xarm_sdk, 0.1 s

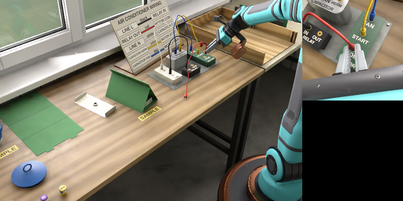R 594 -299 74, 56 32 -77, 50 -87 0, 10. Base. Camera -52 1072 885, 47 -65 -60, -81 -58 0
arm.set_servo_cartesian([594.0, -298.7, 73.7, 179.7, -40.0, 30.3])
arm.set_gripper_position(78)
base.move(0.0, 0.0, 0.0)

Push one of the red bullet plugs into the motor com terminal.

arm.set_servo_cartesian([597.3, -298.5, 71.4, 179.9, -39.9, 30.3])
arm.set_gripper_position(0)
base.move(0.1, -0.1, 0.0)
